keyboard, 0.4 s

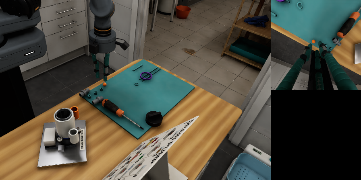R -90 595 769, -1 100 -1, 56 0 -83, 29. Base. Camera 672, 5 65 75, 100 -8 0

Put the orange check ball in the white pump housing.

> d2 f21 w8 q3
